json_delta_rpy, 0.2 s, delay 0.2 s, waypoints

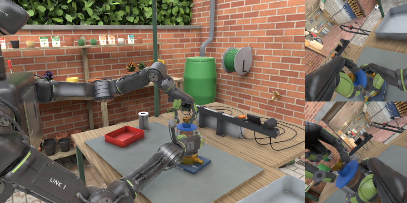R 654 104 135, 21 96 -17, 98 -21 0, 76, tips 15 1 124, 21 92 126, 4 92 125, -12 93 121, -28 91 108. L 633 79 216, 1 1 -100, -98 20 0, 39, tips 15 -20 124, 24 -74 125, 7 -75 125, -10 -40 66, -22 -39 60. Base. Camera 255 -746 540, 28 92 -26, 96 -29 -3

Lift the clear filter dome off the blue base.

{"right": {"position": {"x": 0.2, "y": 0.6, "z": -1.2}, "rotation": {"roll": -0.1, "pitch": 0.3, "yaw": -0.1}, "grip": 0.64, "thumb": {"thumb_x": -0.6, "thumb_y": 33.9, "thumb_z": -2.9}, "index": {"index_x": -1.1, "index_y": -17.4, "index_z": 0.1}, "middle": {"middle_x": -0.2, "middle_y": -8.9, "middle_z": -0.7}, "ring": {"ring_x": -0.3, "ring_y": -5.3, "ring_z": 0.6}, "little": {"little_x": -0.2, "little_y": -2.4, "little_z": 1.0}}, "left": {"position": {"x": 28.0, "y": 56.9, "z": 0.7}, "rotation": {"roll": -0.1, "pitch": 0.3, "yaw": 0.2}, "grip": 0.41, "thumb": {"thumb_x": 0.5, "thumb_y": 0.1, "thumb_z": -0.1}, "index": {"index_x": -0.1, "index_y": 0.2, "index_z": -0.2}, "middle": {"middle_x": -1.5, "middle_y": 3.3, "middle_z": -1.0}, "ring": {"ring_x": -0.1, "ring_y": -0.1, "ring_z": -0.7}, "little": {"little_x": 0.7, "little_y": -0.6, "little_z": -0.8}}, "base": {"forward": 0.0, "left": -0.1, "turn_left": 0.0}}
